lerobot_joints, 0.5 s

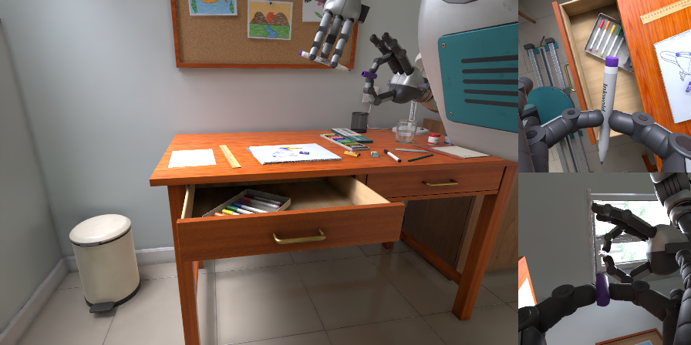R joints 40 36 -40 111 141 -42 -73, 515 -4 1023, -6 97 24, -5 -24 97, 8, tips 0 -15 129, 23 79 145, 0 10 130, -23 79 145. L joints 130 15 -124 90 -62 87 39, 516 116 1049, 5 32 -95, 94 -32 -5, 4, tips 0 13 129, 23 -79 144, 0 -8 131, -23 -79 144. Torso joints 616. Base. Camera -137 375 1013, 93 -16 -32, -17 -99 0
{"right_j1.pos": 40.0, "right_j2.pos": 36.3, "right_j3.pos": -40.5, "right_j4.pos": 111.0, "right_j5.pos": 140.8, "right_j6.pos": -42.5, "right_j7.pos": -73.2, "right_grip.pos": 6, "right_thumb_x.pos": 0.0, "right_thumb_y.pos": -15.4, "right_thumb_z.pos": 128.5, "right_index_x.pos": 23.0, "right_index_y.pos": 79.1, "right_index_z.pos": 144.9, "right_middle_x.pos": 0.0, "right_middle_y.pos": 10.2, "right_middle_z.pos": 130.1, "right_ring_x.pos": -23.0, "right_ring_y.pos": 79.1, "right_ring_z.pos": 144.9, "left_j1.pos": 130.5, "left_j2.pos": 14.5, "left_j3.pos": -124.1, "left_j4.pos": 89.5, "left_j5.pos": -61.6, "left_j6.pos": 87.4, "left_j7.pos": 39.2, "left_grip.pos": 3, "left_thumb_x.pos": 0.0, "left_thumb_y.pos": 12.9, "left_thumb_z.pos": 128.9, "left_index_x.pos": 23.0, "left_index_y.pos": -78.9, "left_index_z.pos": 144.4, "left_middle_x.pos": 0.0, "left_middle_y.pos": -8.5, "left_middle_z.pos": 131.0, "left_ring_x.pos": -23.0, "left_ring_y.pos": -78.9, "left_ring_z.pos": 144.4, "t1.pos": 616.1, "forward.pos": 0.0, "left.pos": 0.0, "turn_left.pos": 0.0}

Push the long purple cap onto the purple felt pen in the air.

{"right_j1.pos": 29.0, "right_j2.pos": 28.3, "right_j3.pos": -32.0, "right_j4.pos": 113.4, "right_j5.pos": 141.1, "right_j6.pos": -40.2, "right_j7.pos": -75.2, "right_grip.pos": 0, "right_thumb_x.pos": 0.0, "right_thumb_y.pos": -3.9, "right_thumb_z.pos": 122.0, "right_index_x.pos": 23.0, "right_index_y.pos": 79.0, "right_index_z.pos": 145.0, "right_middle_x.pos": 0.0, "right_middle_y.pos": -8.0, "right_middle_z.pos": 118.3, "right_ring_x.pos": -23.0, "right_ring_y.pos": 79.0, "right_ring_z.pos": 145.0, "left_j1.pos": 133.5, "left_j2.pos": 9.0, "left_j3.pos": -126.2, "left_j4.pos": 86.4, "left_j5.pos": -55.8, "left_j6.pos": 91.8, "left_j7.pos": 56.7, "left_grip.pos": 0, "left_thumb_x.pos": 0.0, "left_thumb_y.pos": 0.9, "left_thumb_z.pos": 121.7, "left_index_x.pos": 23.0, "left_index_y.pos": -78.4, "left_index_z.pos": 144.6, "left_middle_x.pos": 0.0, "left_middle_y.pos": 11.4, "left_middle_z.pos": 117.0, "left_ring_x.pos": -23.0, "left_ring_y.pos": -78.4, "left_ring_z.pos": 144.6, "t1.pos": 617.0, "forward.pos": 0.0, "left.pos": 0.0, "turn_left.pos": 0.0}
